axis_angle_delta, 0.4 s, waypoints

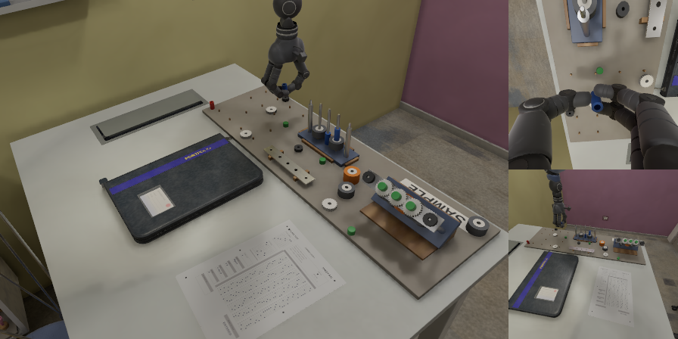R 794 -603 113, -2 3 -100, -69 72 3, 2, tips 0 -14 158, 15 10 160, -15 11 160. Base. Camera -231 -836 705, 72 25 -65, 27 -96 -7

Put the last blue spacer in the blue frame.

position: -8.1 -10.9 4.7; rotation: 0.03 0.07 1.00 5.4; gripper: 0.0; thumb: 0.0 0.2 -0.1; index: 0.0 -0.1 -0.1; middle: 0.0 -0.3 -0.1
base: 0.0 0.0 0.0
